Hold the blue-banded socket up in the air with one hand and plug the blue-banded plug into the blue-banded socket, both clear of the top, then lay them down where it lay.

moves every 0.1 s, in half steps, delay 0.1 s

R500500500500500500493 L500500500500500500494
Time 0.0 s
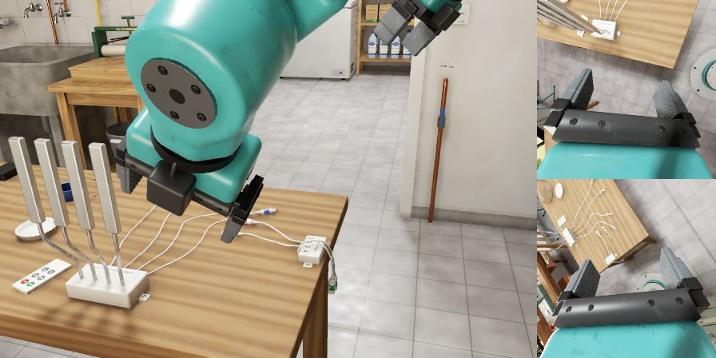C525 R555537470441579520565531569094 L478552355473578557587544480094

R498506501496502502500 L502502508498502501500
R495516503494506506488 L504504520496504502489
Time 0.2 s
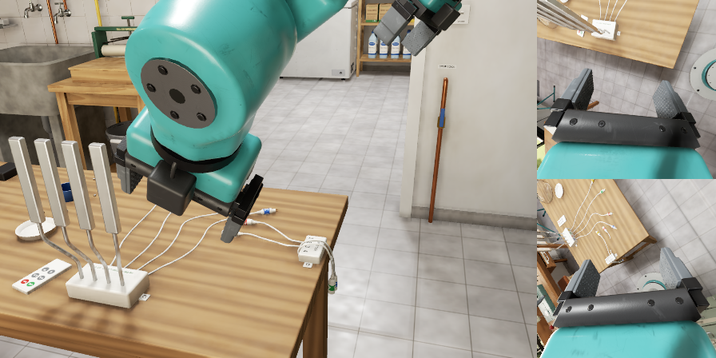C525 R555537470441578520565532569089 L478552356473578557587544480089

R488532504487510509500 L505506538492508502500
R486546503478512514493 L509510554488512504495
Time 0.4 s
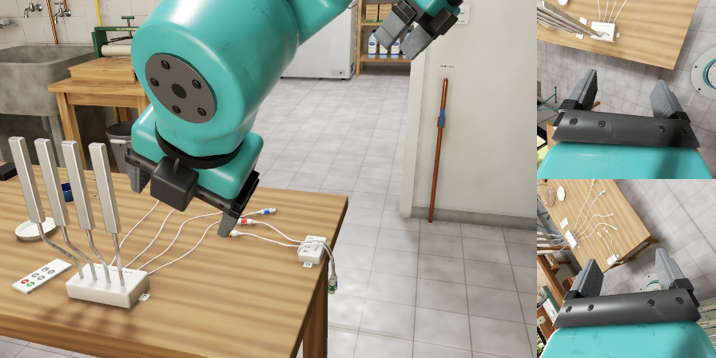C525 R554540470440578519567535566081 L478553359474579556587545477082

R484560500473514517500 L510514565485514506500
R484570495470516516493 L511516571482514505494
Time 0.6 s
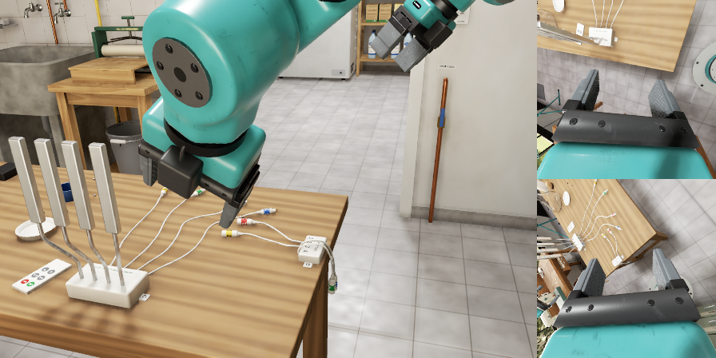C525 R552545470436576515567545559074 L479554365475581553584545471077

R484574491468516513500 L511516574482516505500
R488574486467514511494 L511516571485516506494
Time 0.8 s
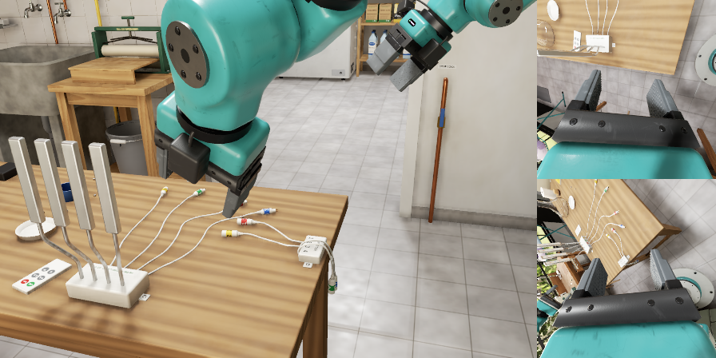C525 R551553470433573510568555548067 L481556373477584548582544463071

R490576481465512510500 L510518572485516506500
R490572481464510508493 L511520571483516507495
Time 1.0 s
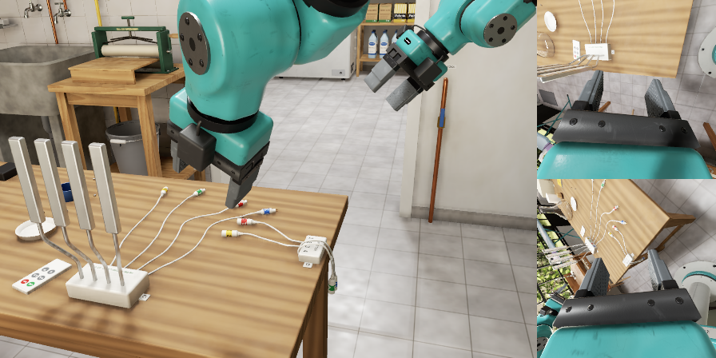C525 R549562468430572505568564537061 L482557381478587545578543455065

R490574478463510507500 L512522573482518505500
R491572475464510506494 L511522571482518505494
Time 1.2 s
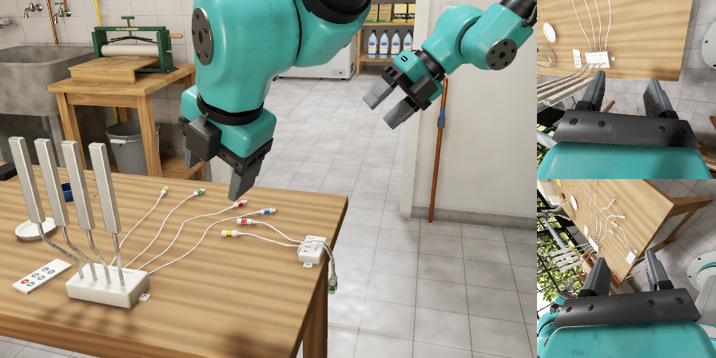C525 R548570466428570497567570525054 L483560389478589540574542447060

R489568476464510506500 L509522570483516507500
R491568475463510504493 L509524570483516507495
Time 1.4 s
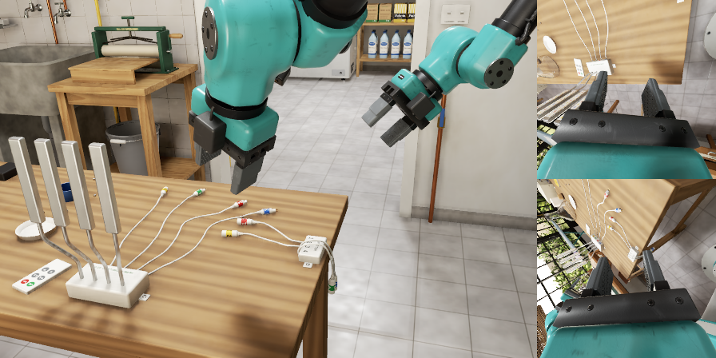C525 R547577463427567491566574512048 L484562397479591535569539440054

R492566473462510502500 L510526569482518505500
R492562473463508504494 L510526569482518505494
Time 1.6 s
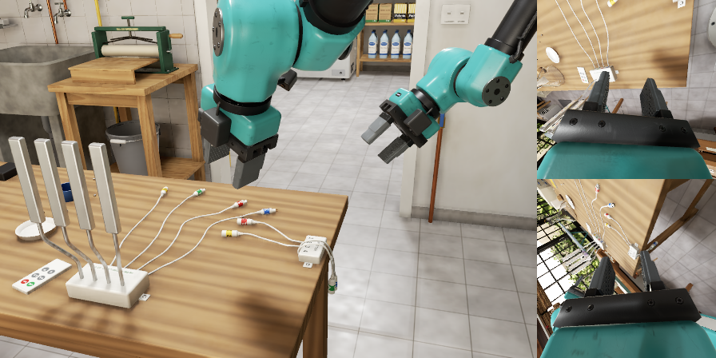C525 R546585460425565484565576499041 L485565405479593530565536433049

R492560473463508504500 L509526570483518507500
R492558473462508502493 L509528568483518507494
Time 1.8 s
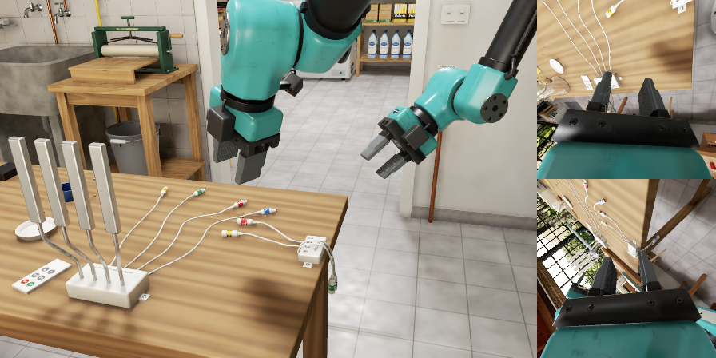C525 R545592457424561478564575486035 L487568413479594525559533426043

R490556473462508500500 L509528568483518507500
R491552475464508501494 L509530568482516505495
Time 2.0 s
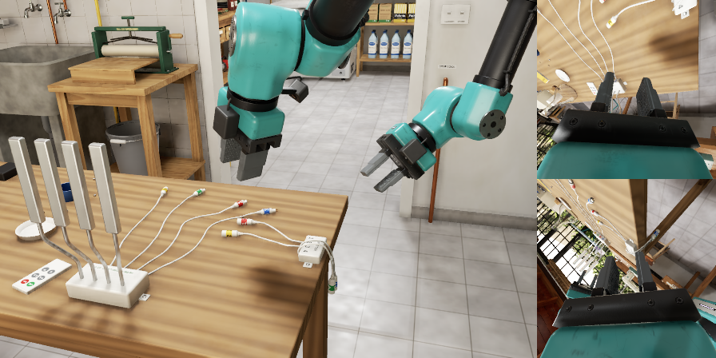C525 R544598454423557472563573473028 L488571420478595520553529420037

R490550473464508501500 L508532569482516505500
R491550471462510500500 L508534569483518507500
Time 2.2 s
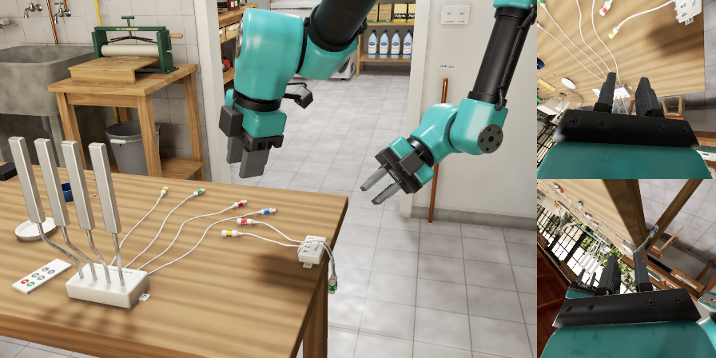C525 R543604451421552467562568461022 L489574428477596515547524415032

R490546473462508502500 L508534564483518507500
R488544474462508502500 L508538566482518505500
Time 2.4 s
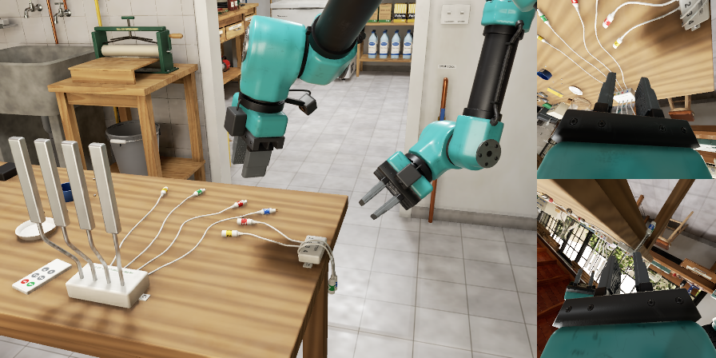C525 R542609448420547463560562449022 L490578435476596510541520411032

R488540474462508502500 L506540565484516504500
R490538473462506502500 L506542561485516506500
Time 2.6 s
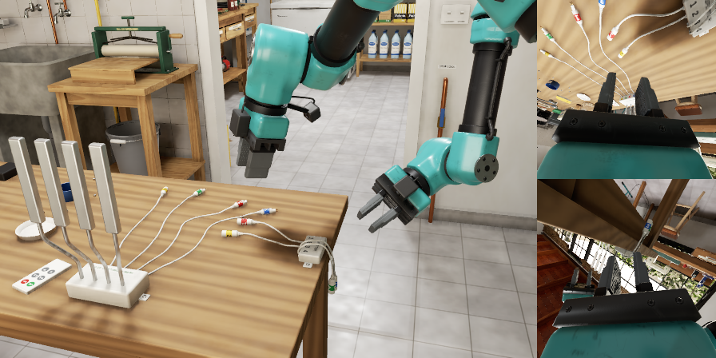C525 R540614445418541459558554439022 L490582442474597505534514407032

R488538474462506502500 L505546559485516506500
R486534474462506502500 L504550557485514506500
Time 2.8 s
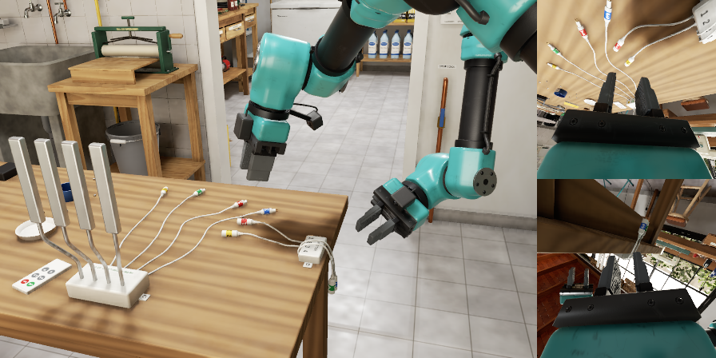C525 R539618442417534456556545430022 L491587449472596501528509404032

R487530475462506502500 L502554549487512505500
R488526477462506502500 L500558538488512504500
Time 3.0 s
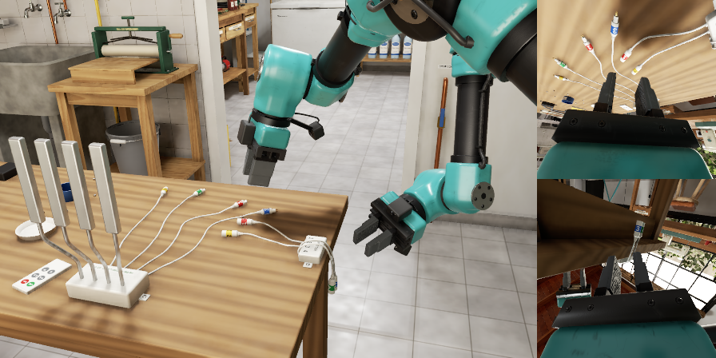C525 R538621439416526453554535423022 L491593455471596497523504403032

R485522476463506504500 L497552524493508504500
R482520476462504505500 L498538513
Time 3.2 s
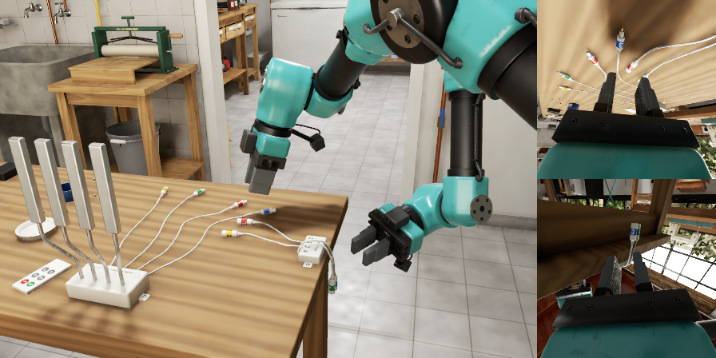C525 R536624437414519452551524418022 L491599459469595494519500402032

R481516478464502506500 L497520504
R482512480464502506500 L499512503
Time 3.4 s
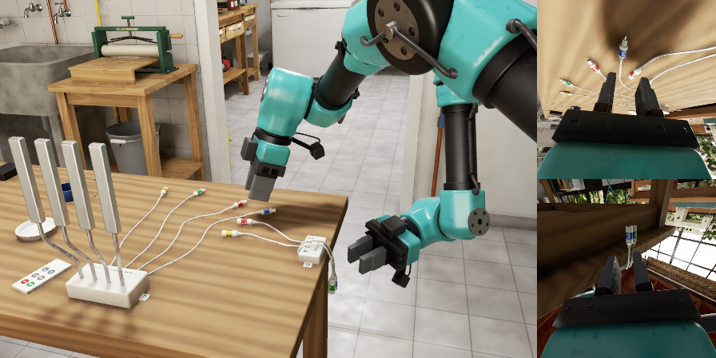C525 R534626434413510451550513414022 L491603460468595494519500402032

R483506482472500506500 L500504500
R482504484482500505500
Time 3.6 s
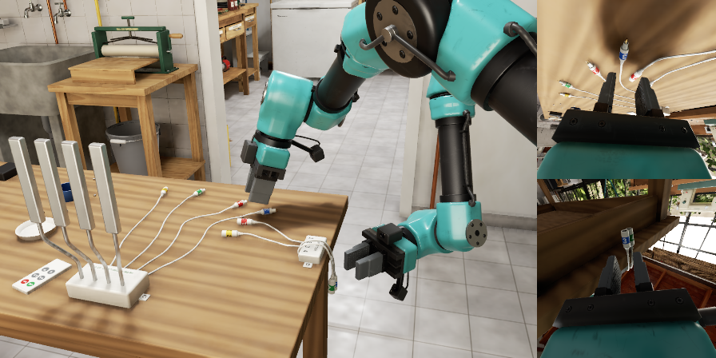C525 R532627432413502451549503413022 L491604460468595494519500402032

R487502489492498502500
R494500494
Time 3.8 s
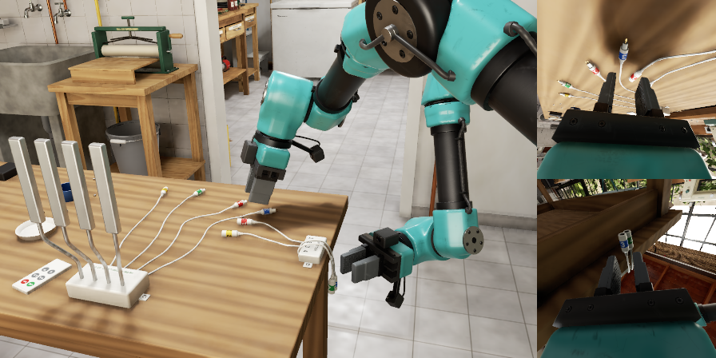C525 R530628430413498451549499413022 L491604460468595494519500402032

hold
hold
R497502499 L501500502
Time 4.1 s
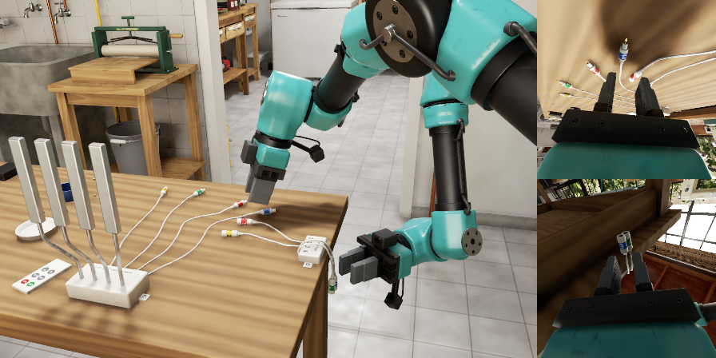C525 R530628430413498450550499413022 L491604460468595494519500402032

R496504500 L503504505
R493506499502498499500 L505508509
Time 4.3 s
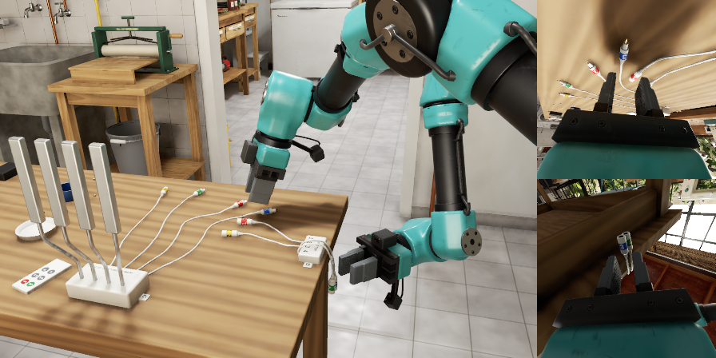C525 R530628430413498450550499413022 L491604460468595494519500402032

R488510495503494496500 L507516512498502501500
R481510490503492496500 L507524512
